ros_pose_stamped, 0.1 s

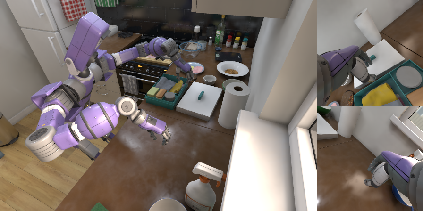R 587 -211 133, 9 1 -100, 99 9 9, 28, tips 15 25 124, 21 69 125, 4 69 125, -13 69 121. L 603 244 139, 1 0 -100, -98 21 -1, 35, tips 15 -22 124, 21 -72 126, 4 -72 125, -12 -73 122. Base. Camera 752 -674 754, -25 71 -66, 96 29 -5
right_pose: {position: {x: 0.5872, y: -0.2106, z: 0.1332}, orientation: {x: 0.674, y: 0.737, z: 0.033, w: 0.031}}
right_gripper: {position: 0.0283}
right_thumb: {thumb_x: 0.0151, thumb_y: 0.0253, thumb_z: 0.1239}
right_index: {index_x: 0.0207, index_y: 0.0685, index_z: 0.1250}
right_middle: {middle_x: 0.0037, middle_y: 0.0687, middle_z: 0.1251}
right_ring: {ring_x: -0.0127, ring_y: 0.0687, ring_z: 0.1212}
left_pose: {position: {x: 0.6028, y: 0.2437, z: 0.1388}, orientation: {x: -0.627, y: 0.779, z: -0.005, w: 0.002}}
left_gripper: {position: 0.0355}
left_thumb: {thumb_x: 0.0150, thumb_y: -0.0217, thumb_z: 0.1243}
left_index: {index_x: 0.0210, index_y: -0.0721, index_z: 0.1256}
left_middle: {middle_x: 0.0038, middle_y: -0.0722, middle_z: 0.1254}
left_ring: {ring_x: -0.0124, ring_y: -0.0732, ring_z: 0.1221}
base: {forward: 0.0000, left: 0.0000, turn_left: 0.000}

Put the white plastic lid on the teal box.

right_gripper: {position: 0.0286}
right_thumb: {thumb_x: 0.0151, thumb_y: 0.0245, thumb_z: 0.1239}
right_index: {index_x: 0.0211, index_y: 0.0690, index_z: 0.1249}
right_middle: {middle_x: 0.0036, middle_y: 0.0692, middle_z: 0.1251}
left_pose: {position: {x: 0.6288, y: 0.2395, z: 0.1327}, orientation: {x: -0.628, y: 0.779, z: -0.006, w: 0.004}}
left_gripper: {position: 0.0358}
left_index: {index_x: 0.0210, index_y: -0.0715, index_z: 0.1257}
left_middle: {middle_x: 0.0038, middle_y: -0.0719, middle_z: 0.1256}
left_ring: {ring_x: -0.0124, ring_y: -0.0731, ring_z: 0.1221}
base: {forward: -0.0001, left: -0.0002, turn_left: 0.000}
